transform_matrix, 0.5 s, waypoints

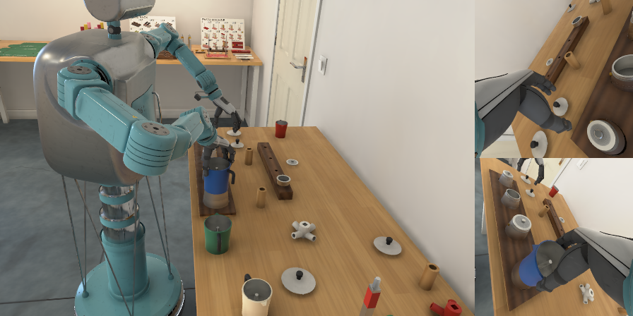R 377 -58 950, 0 -1 -100, 59 81 0, 79, tips 12 -1 125, 21 94 125, 3 94 125. L 350 378 899, 0 0 -100, -98 22 0, 74, tips 15 -2 124, 21 -91 126, 4 -91 125. Base. Camera 521 -1055 1532, -7 88 -48, 99 11 5
right matrix: -0.806 0.592 0.003 0.377 0.592 0.806 -0.006 -0.058 -0.006 -0.003 -1.000 0.950; gripper: 0.079; thumb: 0.012 -0.001 0.125; index: 0.021 0.094 0.125; middle: 0.003 0.094 0.125
left matrix: -0.215 -0.977 -0.002 0.350 -0.977 0.215 0.001 0.378 -0.001 0.002 -1.000 0.899; gripper: 0.074; thumb: 0.015 -0.002 0.124; index: 0.021 -0.091 0.126; middle: 0.004 -0.091 0.125
base: 0.000 0.000 0.000

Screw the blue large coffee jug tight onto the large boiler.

right matrix: 0.060 0.998 -0.010 0.377 0.998 -0.060 -0.001 -0.059 -0.002 -0.010 -1.000 0.937; gripper: 0.065; thumb: 0.016 0.037 0.124; index: 0.020 0.068 0.125; middle: 0.004 0.082 0.124
left matrix: -0.215 -0.977 -0.003 0.351 -0.977 0.215 0.001 0.378 -0.001 0.003 -1.000 0.899; thumb: 0.015 -0.002 0.125
